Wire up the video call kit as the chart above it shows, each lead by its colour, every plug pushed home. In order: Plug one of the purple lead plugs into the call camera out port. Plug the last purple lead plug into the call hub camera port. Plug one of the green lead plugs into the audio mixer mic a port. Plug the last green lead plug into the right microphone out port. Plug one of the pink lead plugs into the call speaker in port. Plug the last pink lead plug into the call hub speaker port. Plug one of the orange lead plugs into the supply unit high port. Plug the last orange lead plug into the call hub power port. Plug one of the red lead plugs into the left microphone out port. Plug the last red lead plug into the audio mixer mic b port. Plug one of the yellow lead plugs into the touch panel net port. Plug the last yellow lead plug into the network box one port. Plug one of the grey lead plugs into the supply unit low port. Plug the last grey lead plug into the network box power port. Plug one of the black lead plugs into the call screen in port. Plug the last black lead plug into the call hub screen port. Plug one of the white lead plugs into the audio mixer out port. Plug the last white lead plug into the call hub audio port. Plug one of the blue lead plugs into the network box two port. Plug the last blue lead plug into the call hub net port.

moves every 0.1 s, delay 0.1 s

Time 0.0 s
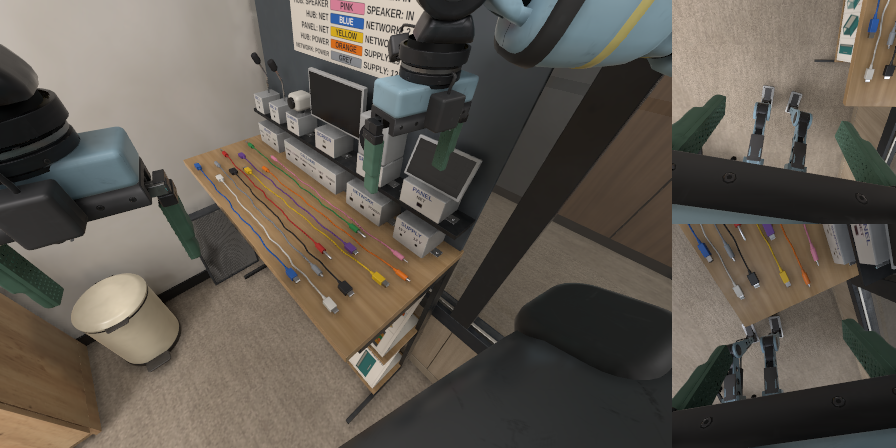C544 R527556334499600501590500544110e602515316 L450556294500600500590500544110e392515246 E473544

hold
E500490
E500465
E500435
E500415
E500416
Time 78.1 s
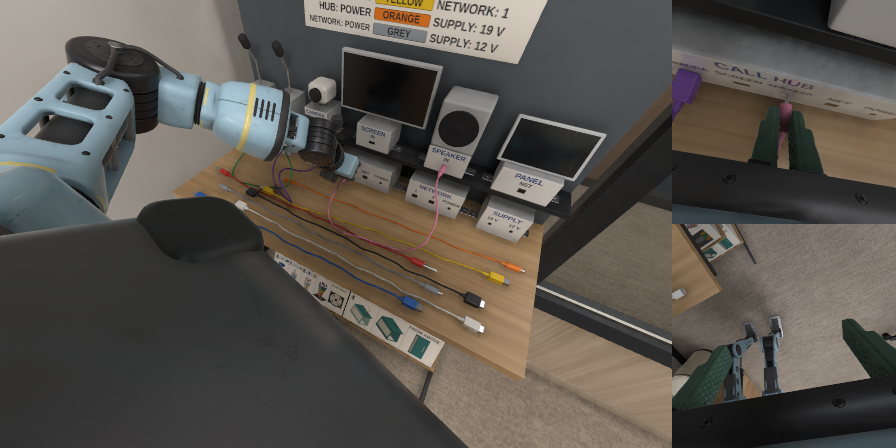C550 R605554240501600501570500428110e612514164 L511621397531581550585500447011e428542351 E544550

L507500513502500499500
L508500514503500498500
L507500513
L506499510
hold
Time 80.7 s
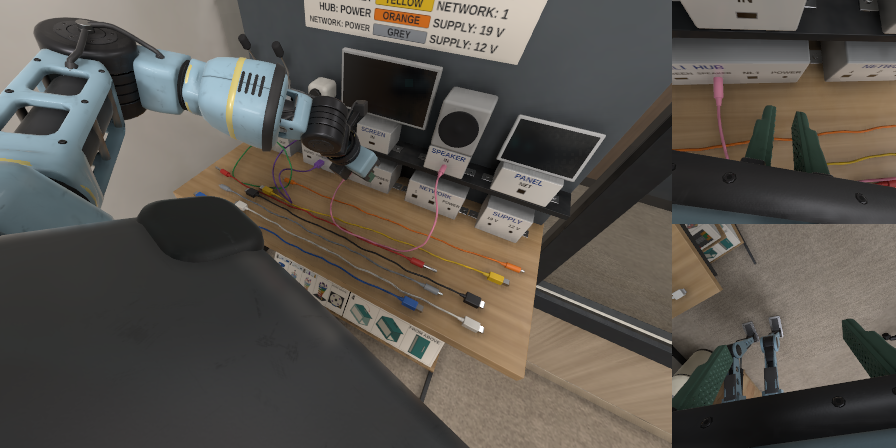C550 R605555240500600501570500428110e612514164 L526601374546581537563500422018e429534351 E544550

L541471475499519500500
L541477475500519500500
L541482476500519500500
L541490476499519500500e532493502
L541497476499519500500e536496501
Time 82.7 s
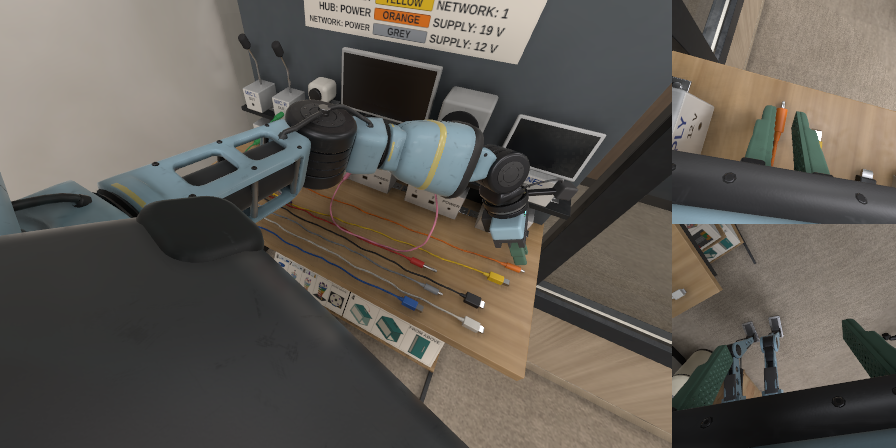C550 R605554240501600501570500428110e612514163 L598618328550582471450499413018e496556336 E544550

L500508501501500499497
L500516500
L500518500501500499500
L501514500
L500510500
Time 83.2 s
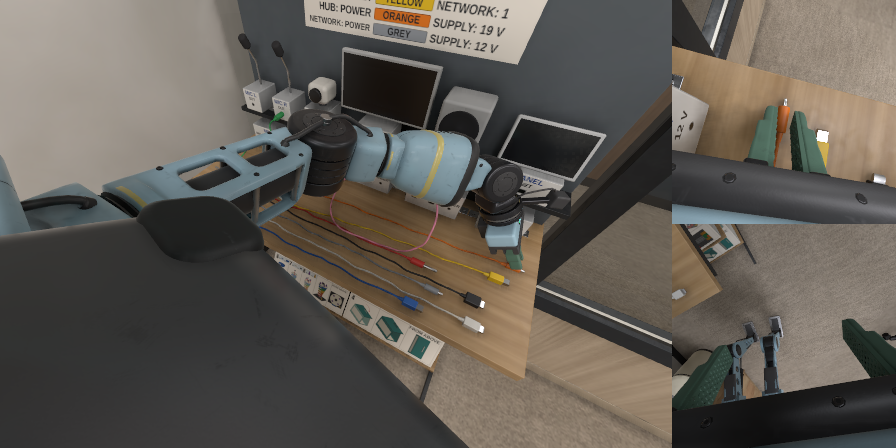C550 R605554240500600501570500428110e612514163 L598624328551581472450501413015e496560335 E544550

L500507500
L500503500
hold
L500500500500500500485
hold
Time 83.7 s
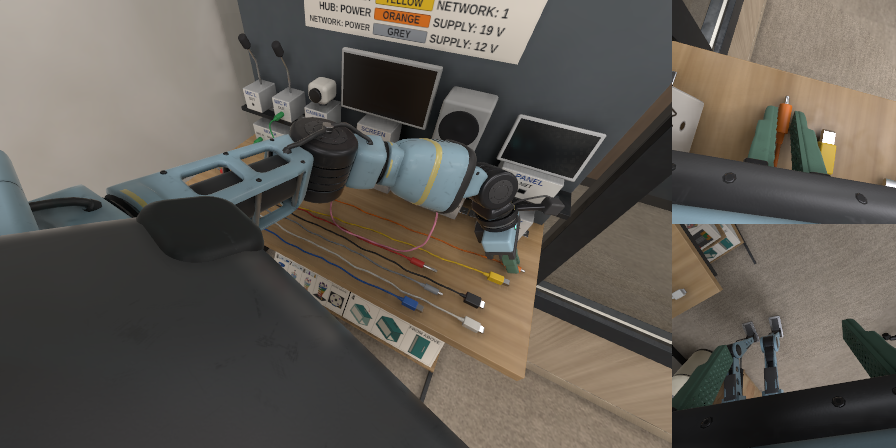C550 R605554240500600501570500428110e612514163 L598626328551581472450501413015e497561334 E544550

hold
hold
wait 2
L500490500500499500500e499490504
L500479499500498500500e497481507
L499465495500493500500
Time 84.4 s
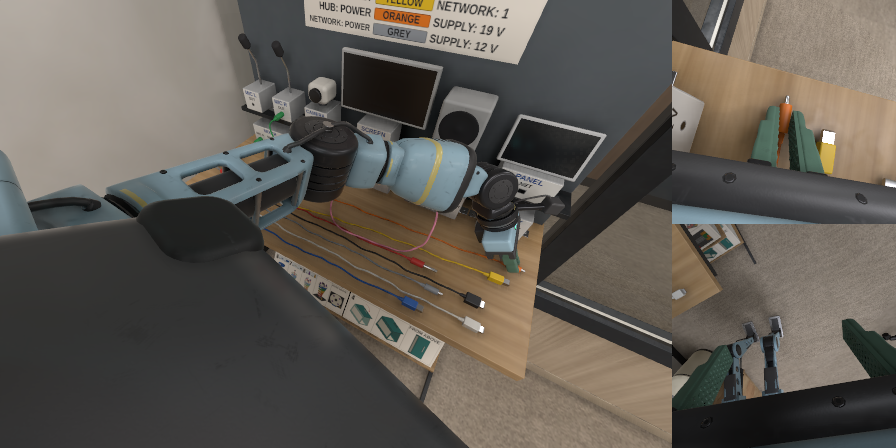C550 R605554240500600501570500428110e612514163 L598622327552581473451502413012e496557336 E544550

L498457489500487501500
L498456486500483501500
L498461486500482501500
L498465488500482501500e499455498
L498467490500482500500
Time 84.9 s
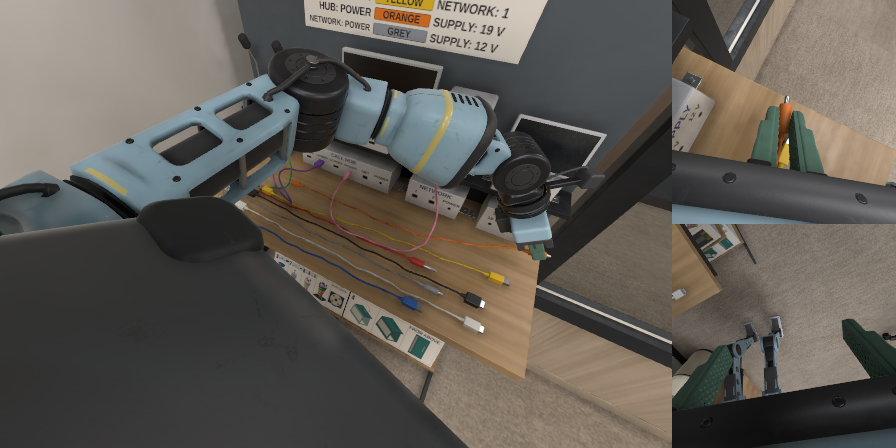C550 R605554240500600501570500428110e612514163 L597602321556582487475501403012e493535339 E544550

L498470491500481500500
L497473492500481500500
L497477495500481501500
L496481499499481501500
L494487501500481500500
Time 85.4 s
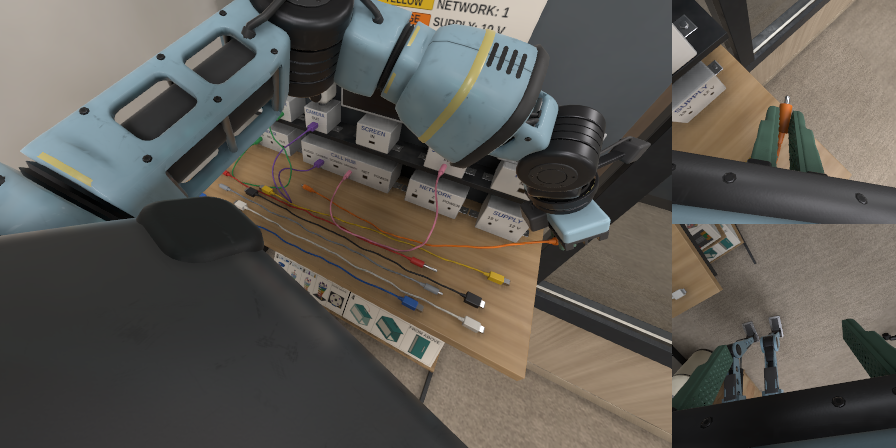C550 R605554240500600501570500428110e612514163 L595586318557582508513501401012e494519334 E544550

L493491504500482500500e503483491
L492495506500482500500e502485492
L491499507500481500500
L490503509500481500500
L489507511500482501500
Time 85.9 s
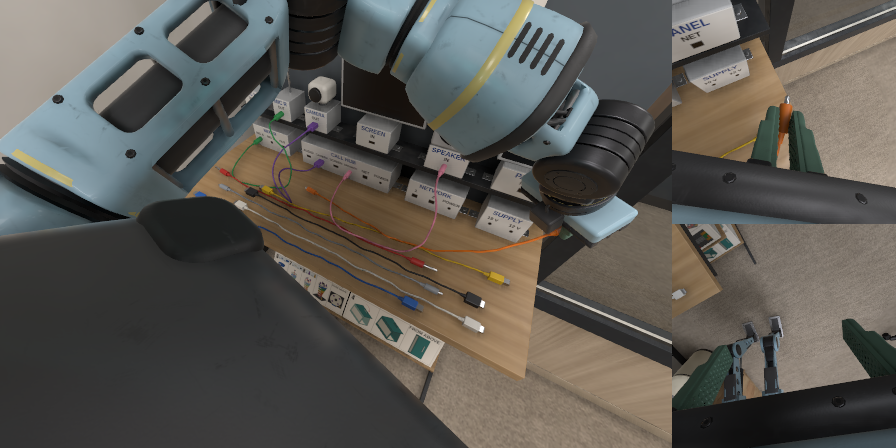C550 R605554240500600501570500428110e612514163 L592584320552582525543501410012e495513331 E544550

L489512514500482500500
L490519516500482500500e509506496
L492530520500482500500e511513497
L494540525501482500500e513523499
L494546526500483500500
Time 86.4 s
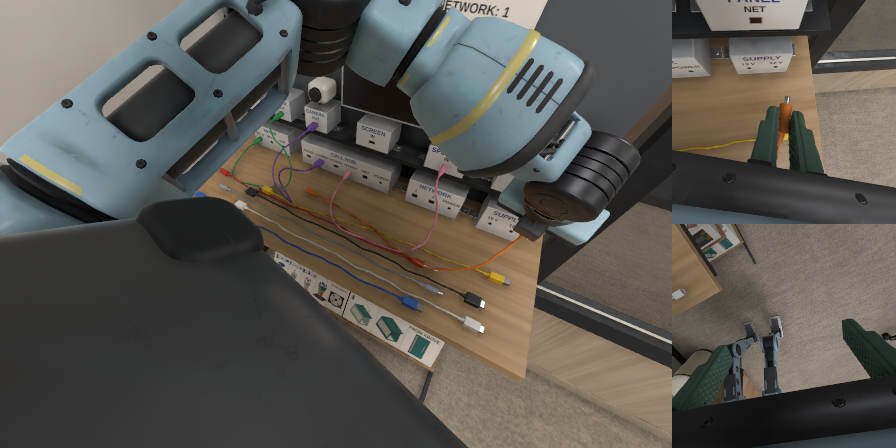C550 R605554240500600501570500428110e612513164 L586595329540582541570501429012e500518329 E544550

Re500499500 L495546525500485500500e509539505
L499545523500488500500
L502541521501492500500
L504529517501496499500
L505515512500498499500
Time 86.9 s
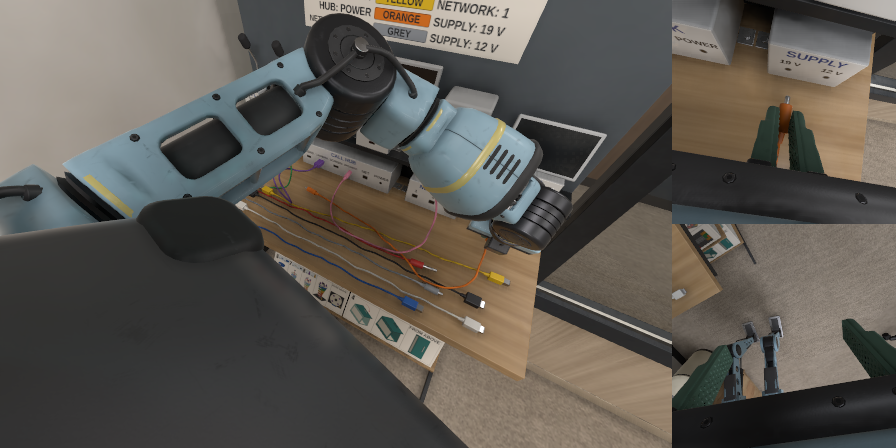C550 R605554240500600501570500428110e612514163 L586619342530582549584501446012e505537330 E544550

L504505506
hold
hold
hold
L502498504
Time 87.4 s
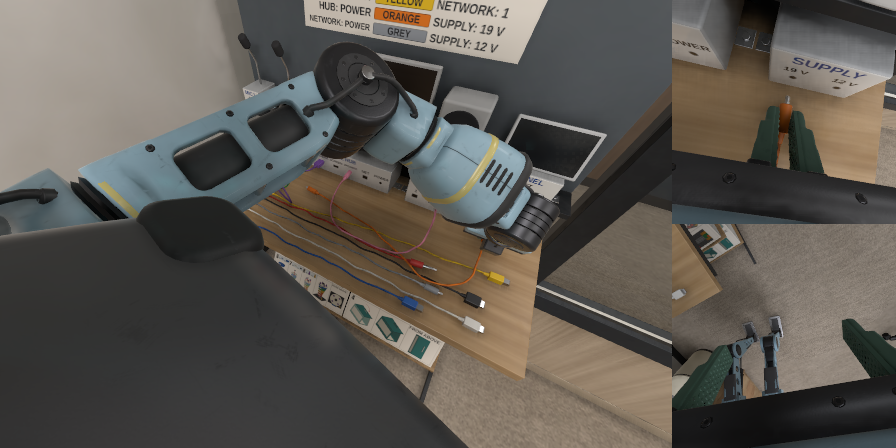C550 R605554240500600501570500428110e612514163 L587621344530582549585501447012e505539329 E544550

L505496508500501499500
L505497509
L504499507
L504501507
L505501507
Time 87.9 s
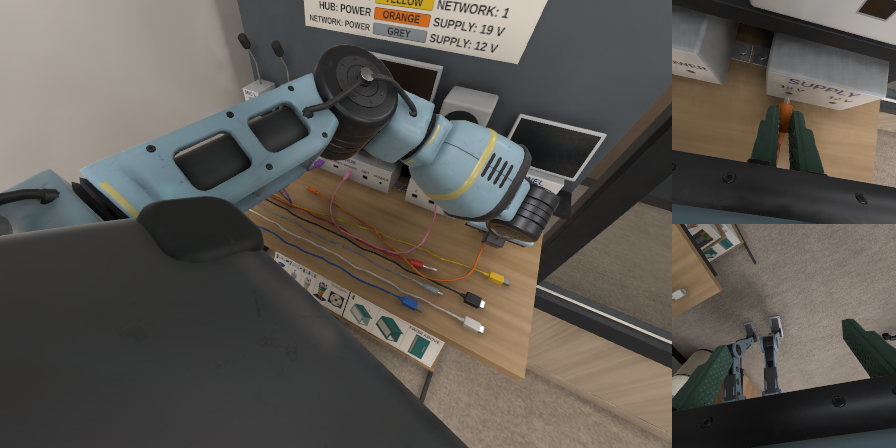C550 R605554240500600501570500428110e612514163 L590620348531582549585500447012e505540329 E544550

L503500505
hold
L501500503501500499500
hold
hold
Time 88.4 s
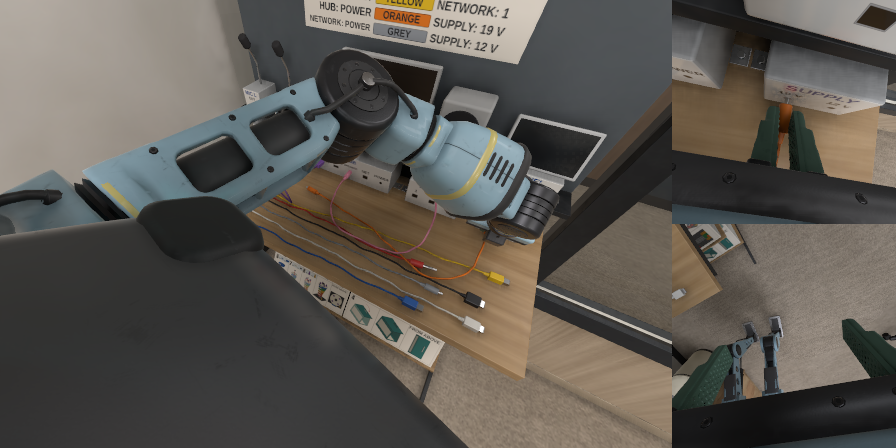C550 R605554240501600501570500428110e612514164 L590620349531581549585500447012e505541329 E544550

hold
L504500507501500499500
L506500510502500499500
L507500512503500498500
L508499514
L506499511
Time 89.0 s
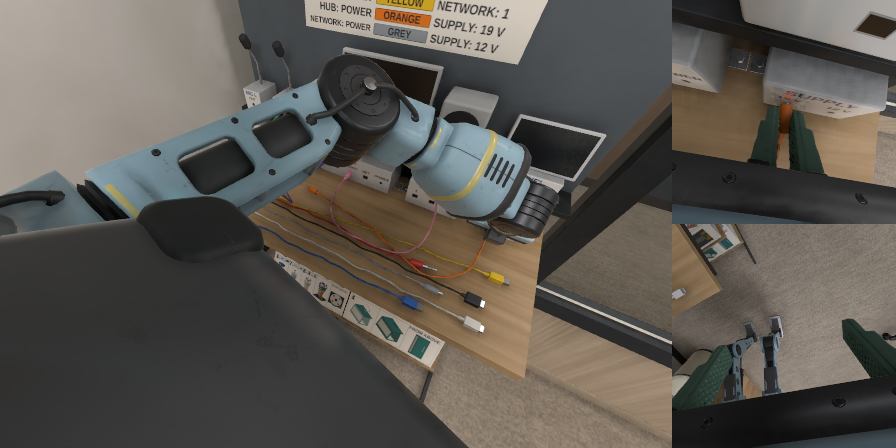C550 R605554240501600501570500428110e612514164 L591621351531581550585500447012e506542329 E544550

hold
L506499511503500498500
hold
L505499510
L502499505501500499500
L499499499500500499500
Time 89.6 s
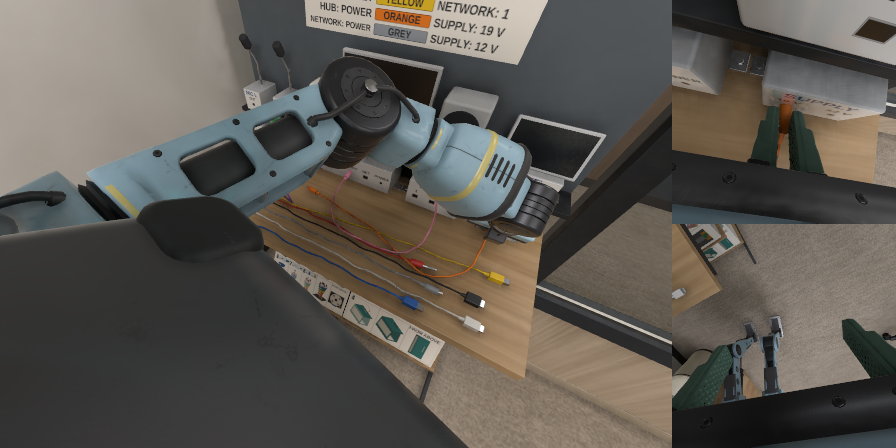C549 R605554240501600501570500428110e612514164 L591621351531581550585500447012e506542329 E544550

L498499498
L499499498500500500500
L499499498
hold
L499499498500500500510
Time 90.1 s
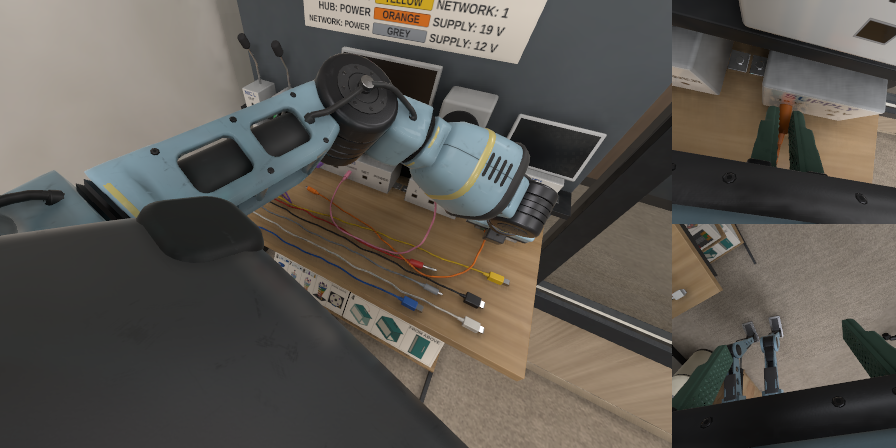C550 R605554240500600501570500428110e612514163 L591620350531581549585500447012e505541329 E544550

L498499498500500500508
L498498498
L497493495
L493484492500499500500
L483470492500497500500
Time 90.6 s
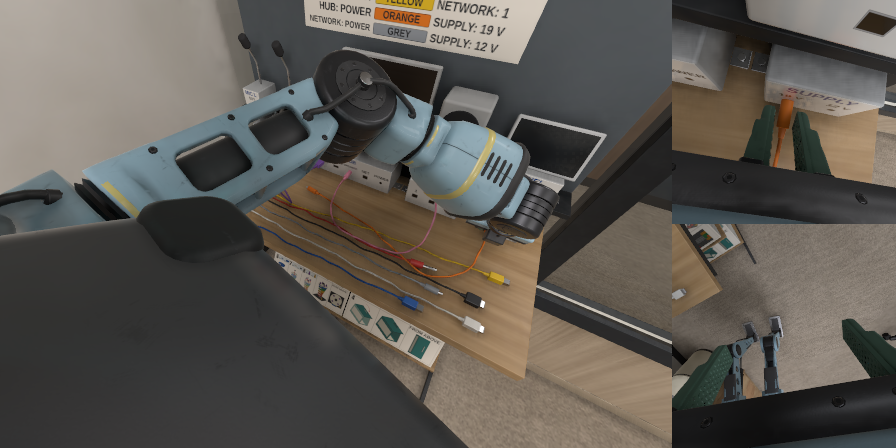C550 R605554240500600501570500428110e612514163 L590618348532581549585500447020e504538331 E544550

L475459493500493500500e482465510
L470454497500490500500e480463510
L466456502500488501500e478466508
L462460508500486501500
L458466512499484501500
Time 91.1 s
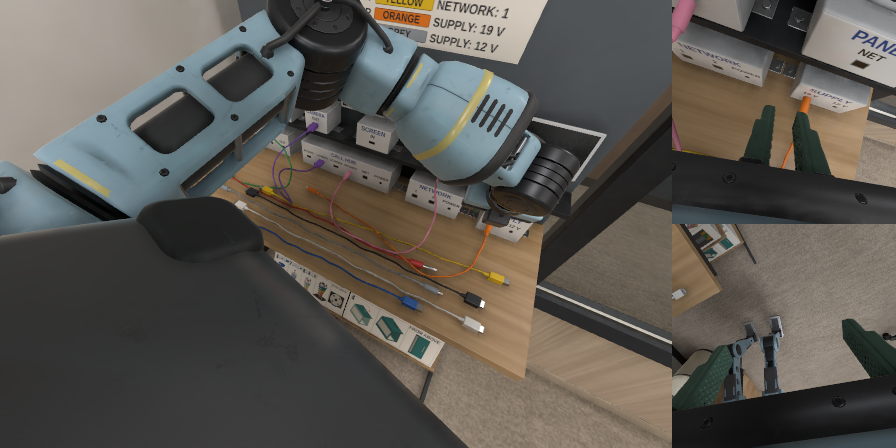C550 R605554240500600501570500428110e612514163 L573594348522581555593499463020e492520336 E544550

L456476517499482501500
L456487521500480501500e476487508
L456495524500480500500e478492508
L457500524500480500500e477497509
L457506524500480501500e478503510
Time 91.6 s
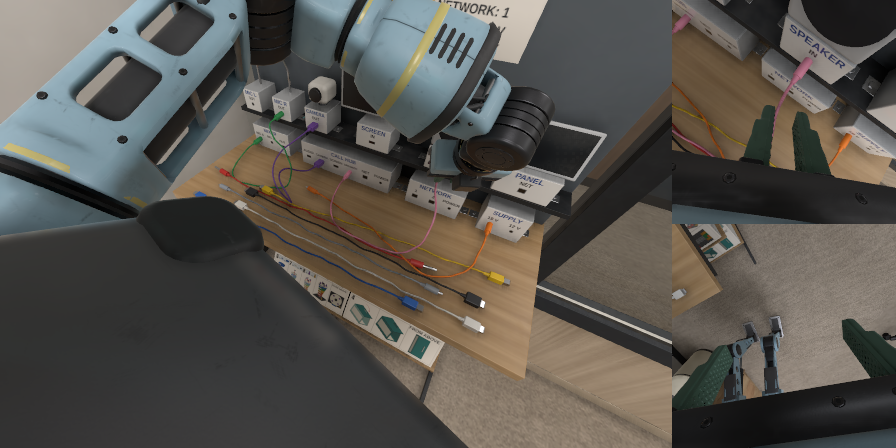C550 R605554240500600501570500428110e612514163 L550588359503581558600499497020e478515342 E544550

L457508524500481501500e480504509
L457507524500481500500e477504509
L457507523500481500500e474514512
L457505522500481500500e472516512
L456503522500481501500e474509508
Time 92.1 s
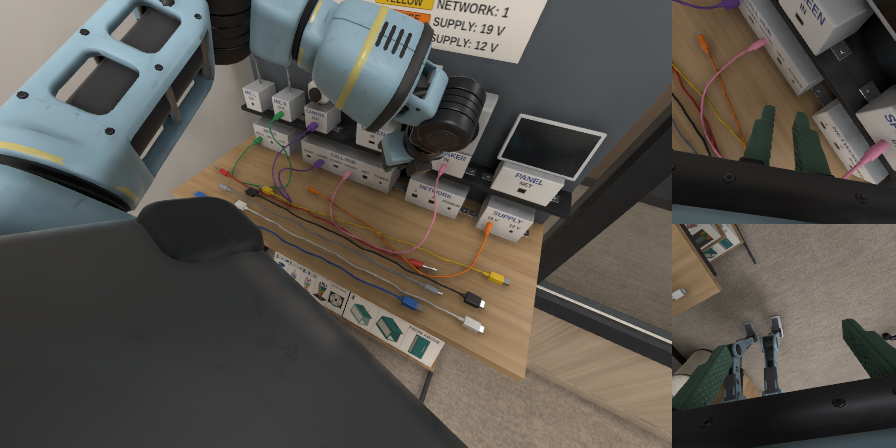C550 R605554240500600501570500428110e612514163 L527591372482582555595499532020e465520348 E544550

L456502521500481501500e474503505
L456503520500481500500e475503504
L455509519500480500500
L456518519500481500500e476519506
L459530517500483500500e477525506
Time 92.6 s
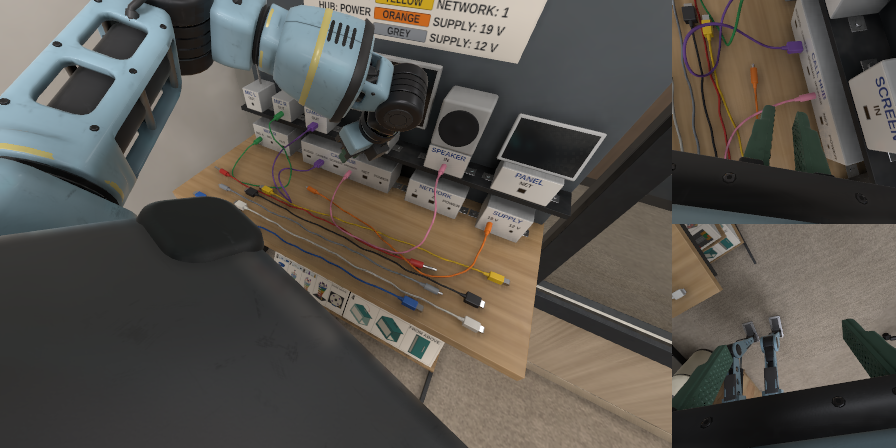C550 R605554240500600501570500428110e612514164 L505594382465582546579500561020e451524351 E544550

L463537516500485500500e484525505
Re500499500 L470540513500487501500e490527504
L476540510500490500500e492529503
L485532506500494500500
L493521502500497500500
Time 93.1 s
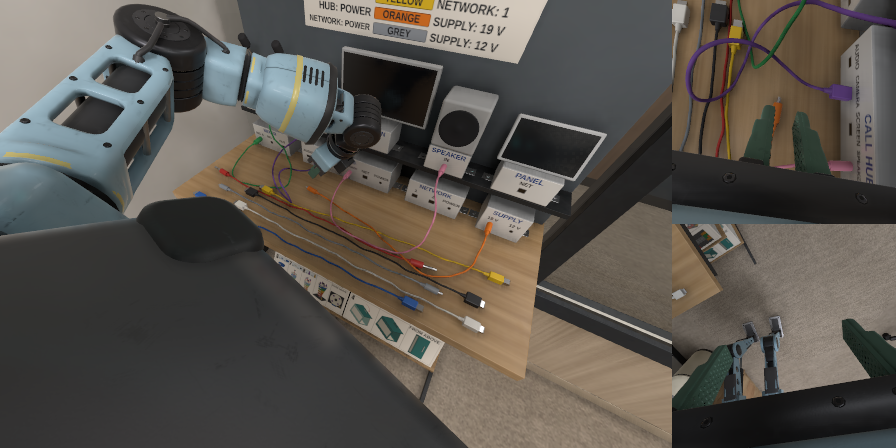C550 R605554240500600501570500428110e612514163 L488616390455582535562500579020e446538353 E544550

L499509500
L500503500
hold
hold
L500508500500501499496
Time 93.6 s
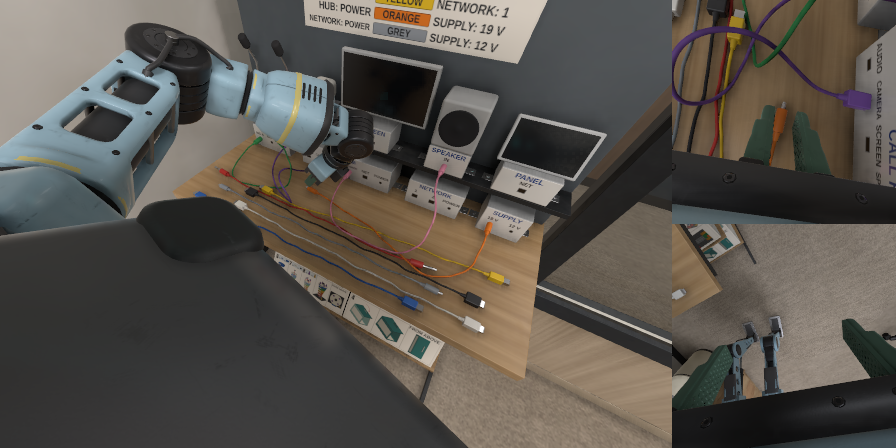C550 R605554240500600501570500428110e612514163 L488618390454582535561500579020e446539353 E544550

L500516500500502499500
L499518500500502500500
L500514500
L500510499
L501507499
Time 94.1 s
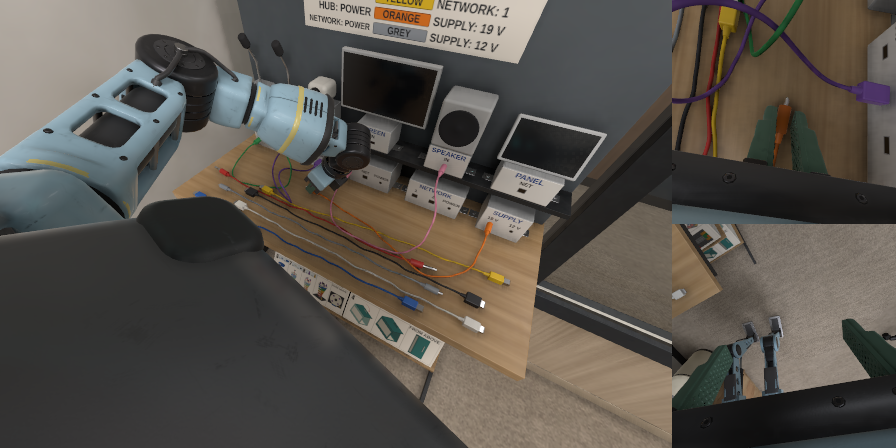C550 R605554240500600501570500428110e612514163 L487626390456582536563500578016e447543353 E544550

hold
hold
L499500501500500500485
hold
L500500500
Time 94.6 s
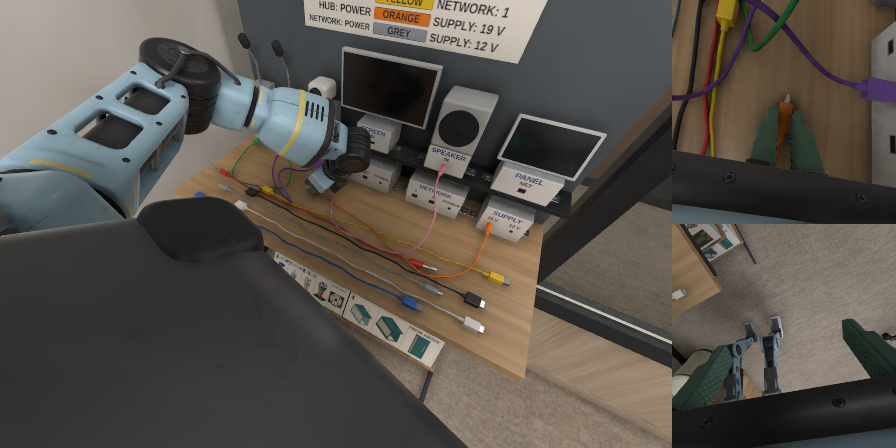C550 R605554240500600501570500428110e612514163 L488626390456582536563500578012e447544353 E544550

hold
hold
hold
L500489500
L502477500500502500500e495486500
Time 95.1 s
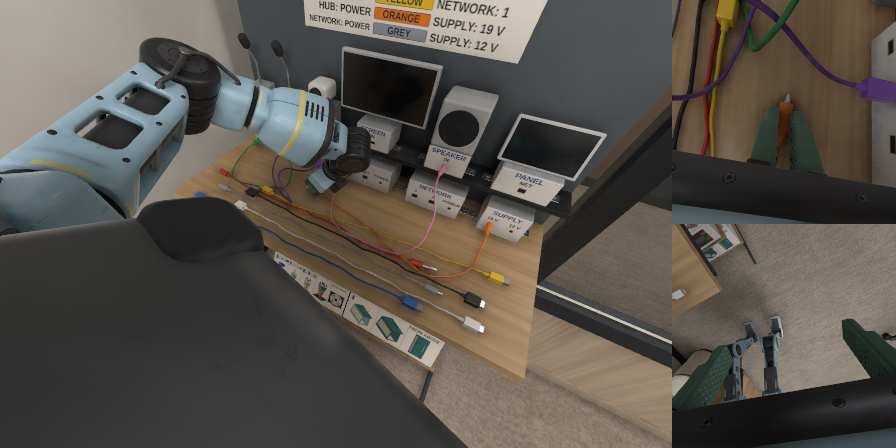C550 R605554240500600501570500428110e612514163 L488623390456582536563499578012e447543353 E544550

L507462498500507499500e490479499
L511452496500512500500e487477498
L515450495500516500500e488476498
L516458494500519501500
L518467495500519500500
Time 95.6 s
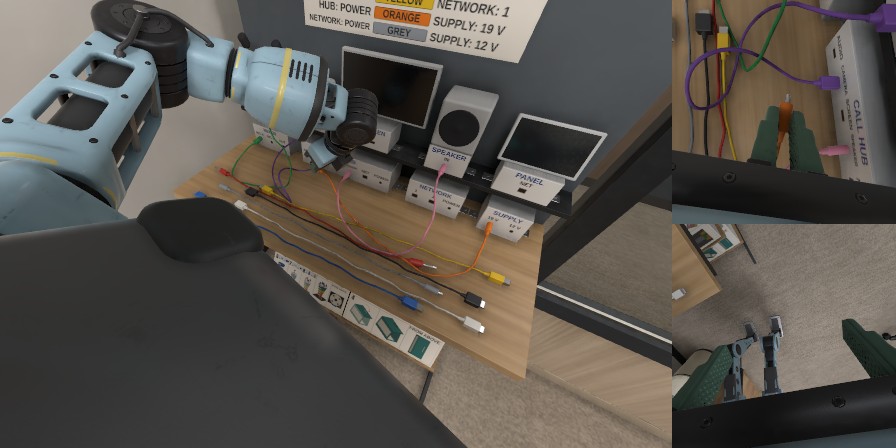C550 R605553240500600501570500428110e612513163 L494602387466582546580499560012e441531352 E544550

L518477495500519500500
L518489494500519500500
L518497494500520500500
L518505494500520500500
L518510494500519500500e498499500
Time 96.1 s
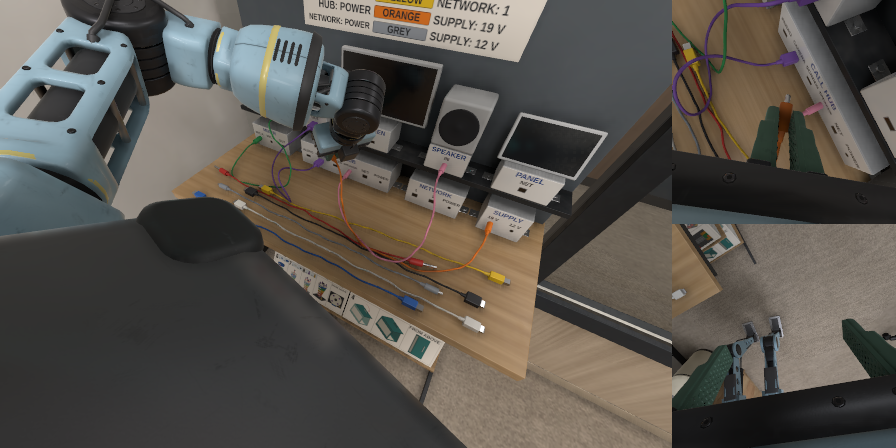C550 R605553240500600501570500428110e612513163 L504597384486582556597499525012e438529351 E544550

L517514495499519500500
L518517494499520500500
L517520494500520500500
L518519494500519499500
L518519494500519499500
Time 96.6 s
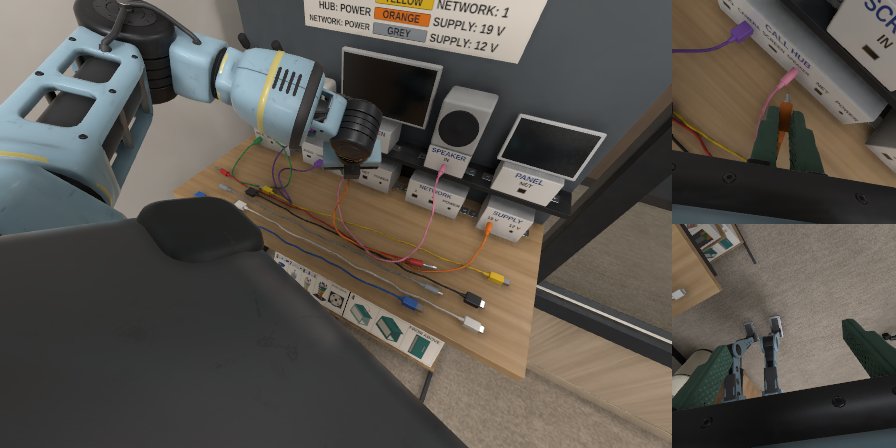C550 R605554240500600501570500428110e612514163 L514607381507582557599499489012e439533352 E544550

L518520494500520500500
L518519494499520500500
L518519496499519499500e500513501
L520519499500518499500
L519519502500517500500
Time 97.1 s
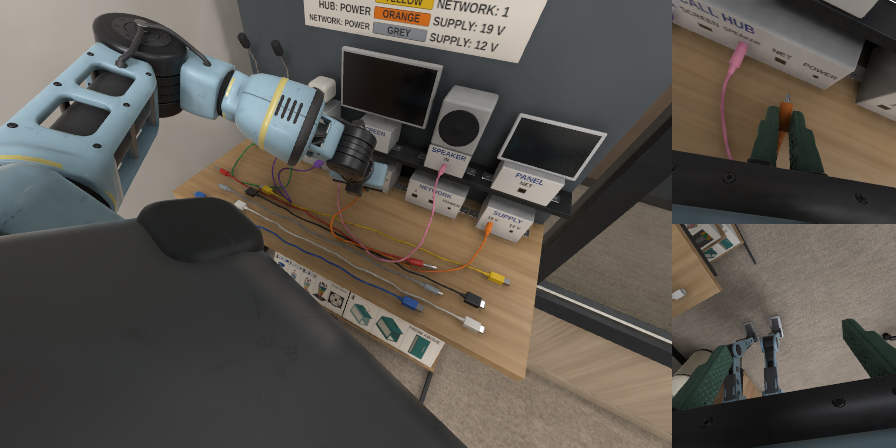C550 R605553240500600501570500428110e612513163 L523616378525582551591499458012e440538353 E544550

L516515505500512500500
L511512507500506500500
L506506505
L502501502500501499500
hold
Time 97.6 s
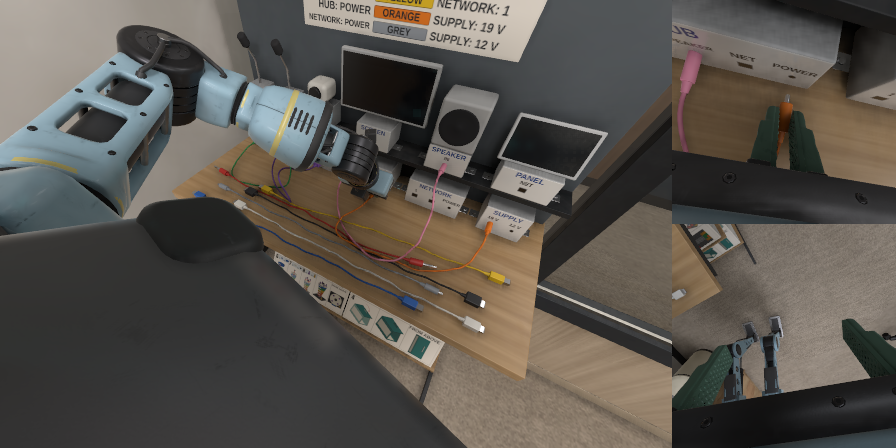C550 R605553240500600501570500428110e611513163 L528621381531582548585499447012e443540353 E544550

hold
hold
hold
hold
L502499504
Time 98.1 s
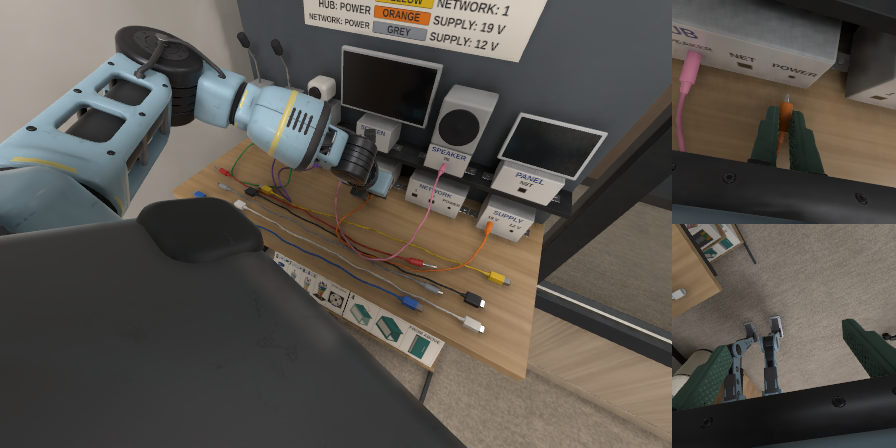C550 R605553240500600501570500428110e612513163 L528621381531582548585499447012e443540353 E544550

L505498508501500501500
L505498508
L504499507
L504499507
L505500507
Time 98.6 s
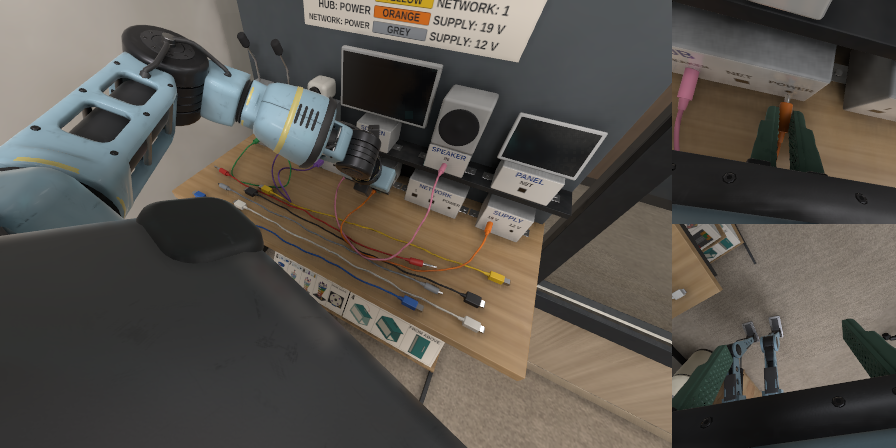C550 R605553240501600501570500428110e612513163 L531620385530582549585500447012e445540353 E544550

L503500505
hold
hold
L504501505
L505501507
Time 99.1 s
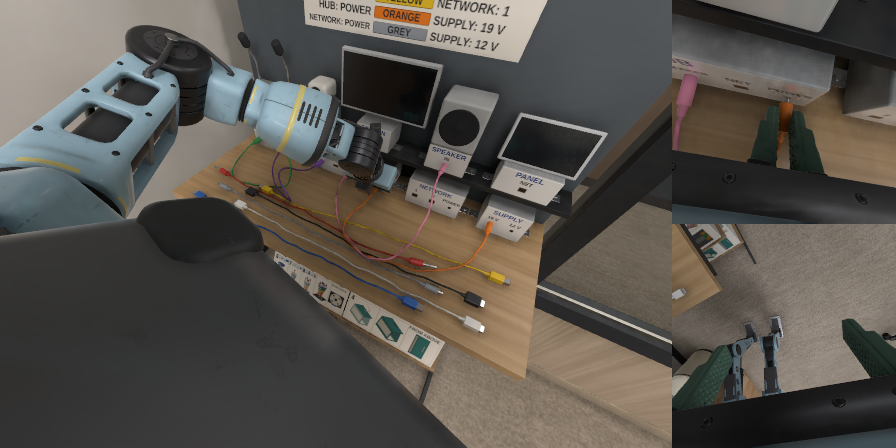C550 R605553240501600501570500428110e612513164 L531620386530582548585500447012e446540353 E544550

L504501507
hold
L504501506
hold
hold
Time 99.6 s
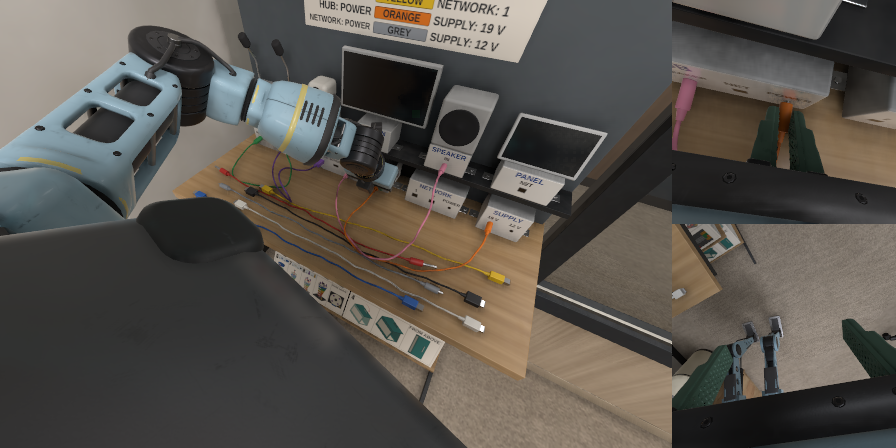C550 R605553240501600501570500428110e612513164 L532620386530582548585500447012e447540353 E544550

L504501505501500499500
L505501507502500498500
L506501509e506500500
L507501511502500498500
hold
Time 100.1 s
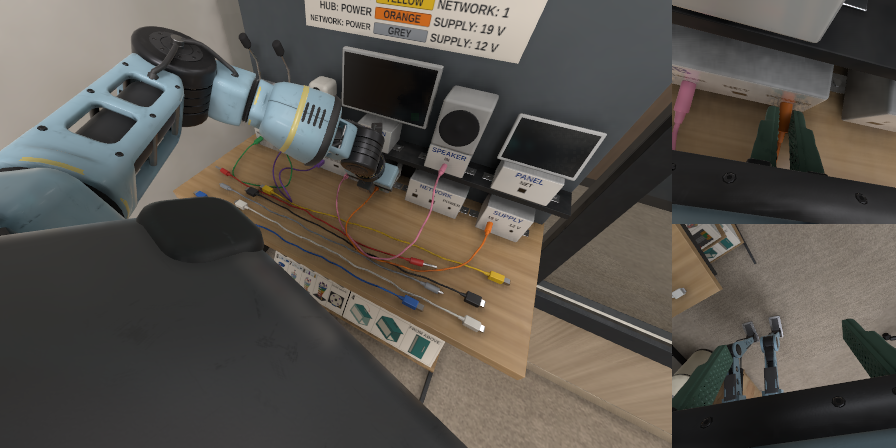C549 R605554240501600501570500428110e612514164 L532620387530582549585500447012e448541354 E544550

hold
hold
L503500504501500499500
L499500498500500500500
L499500497
L499500497
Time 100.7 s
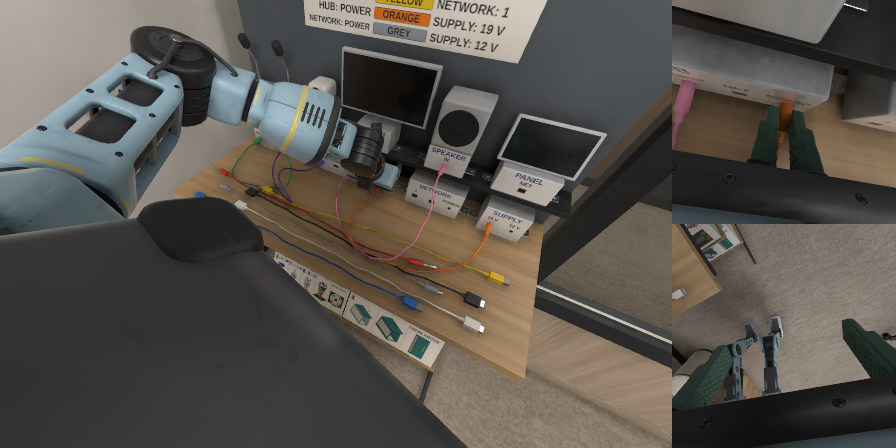C550 R605554240500600501570500428110e612513163 L531620386530582549585500447012e446540353 E544550

hold
hold
hold
L499500497499500500510
L499500497499500500507
hold
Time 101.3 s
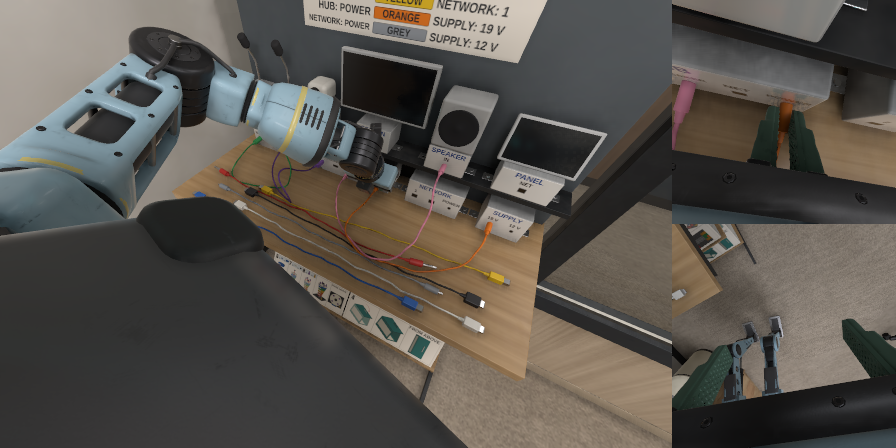C550 R605554240500600501570500428110e612514163 L531620386531582549585500447020e446541353 E544550

hold
L499498499
L496492495
L490484491501498500500
L476474491501493500500e475486497
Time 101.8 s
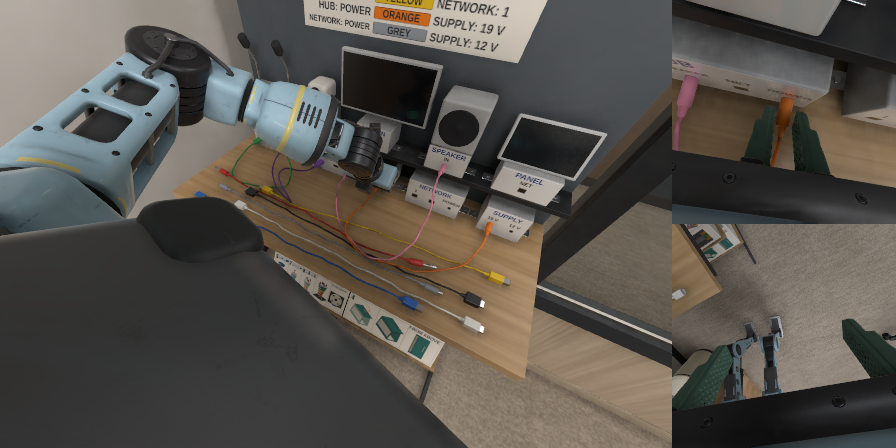C550 R605554240500600501570500428110e612514163 L530618384530582549585500448019e443539353 E544550

L463466494500489500500
L456465500500486500500
L453469506500483501500
L453468512500482501500
L452470514500481500500
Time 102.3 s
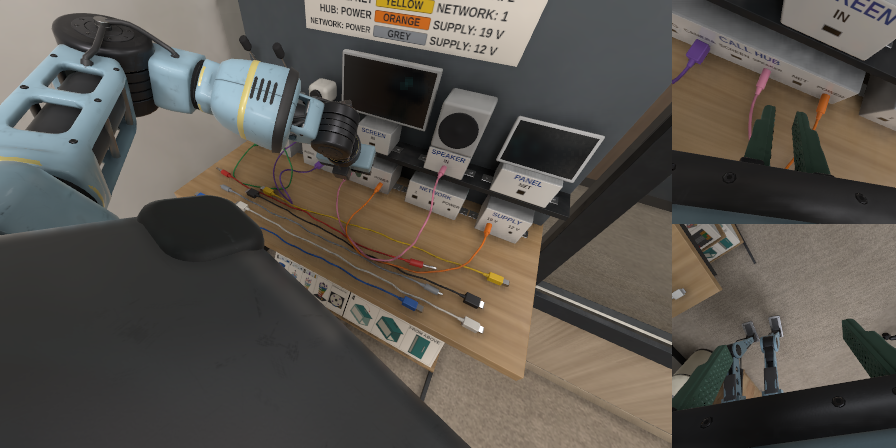C550 R605555240500600501570500428110e612514164 L507600385516581556596500472019e424535350 E544550

L451473516500480500500
L452477517500480501503
L452482516500480501500
L451487515500480500500
L450492515500480500500
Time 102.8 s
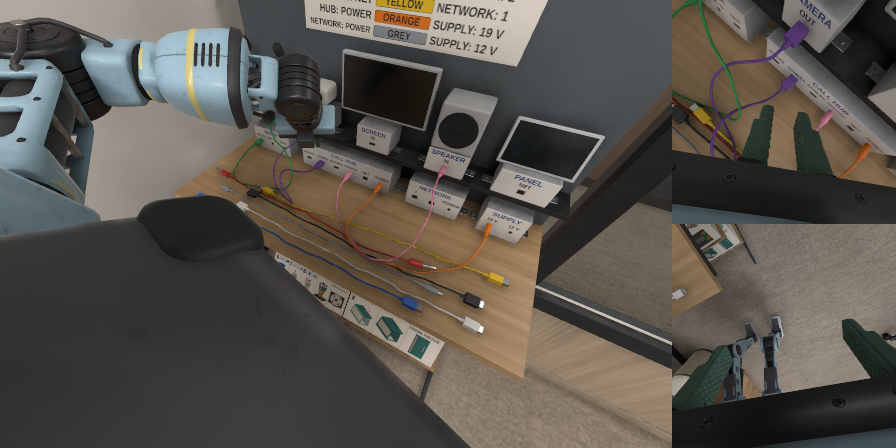C550 R605555240500600501570500428110e612514164 L484590393498582558600499505022e409537344 E544550

L450496514500481500500
L450499513500481501500
L450502513500480501500
L451506513500480500500
L450511512500481500500
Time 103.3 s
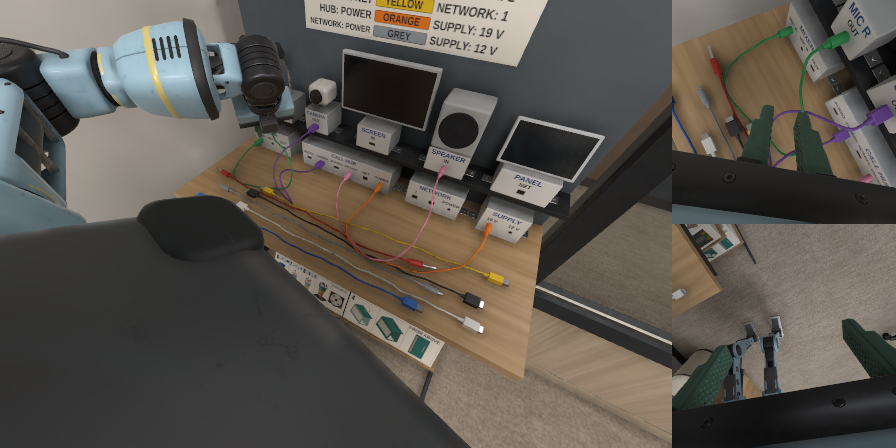C550 R605555240500600501570500428110e612514164 L457589401477582553592500540022e400541338 E544550

L451519512500482500500
L454527511500482501500
L459535510500484501500
L464540509500486500500
L470543508501488500500
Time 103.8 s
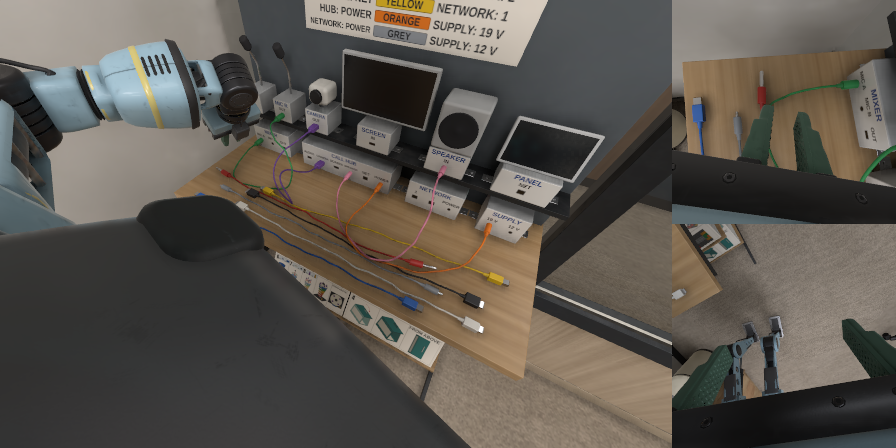C550 R605555240500600501570500428110e612514164 L431605408460582541572500569022e396544336 E544550

L476541506501491500500
L486531503500495500500
L493520501500498500500
L498509500500499500500
hold
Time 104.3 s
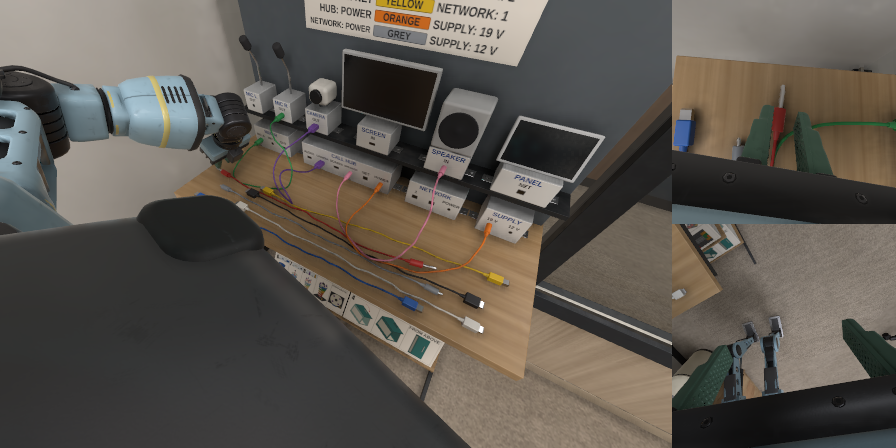C550 R605555240500600501570500428110e612514164 L424620410456582538565500576022e399545338 E544550

hold
L501501500500500500496
L500508500500498499500
L500515500500495499500
L500516500
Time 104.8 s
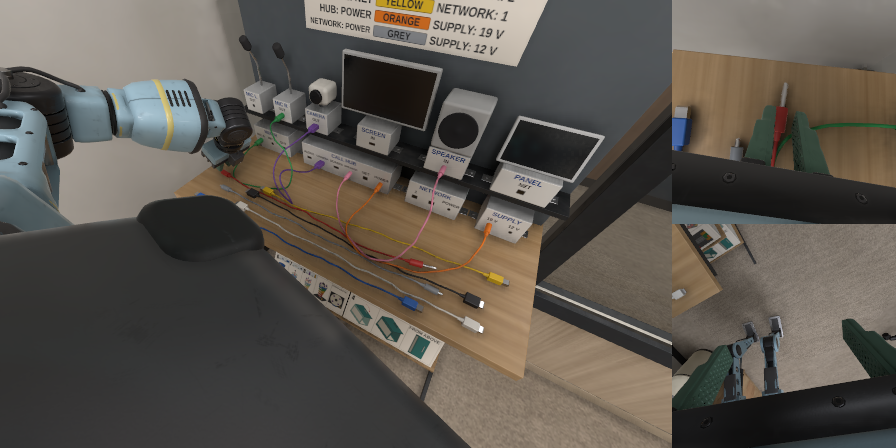C550 R605555240501600501570500428110e612514164 L424623410456582536562499578018e401546339 E544550

L501514500
L499511499
L500507500
L501504500
L501501500
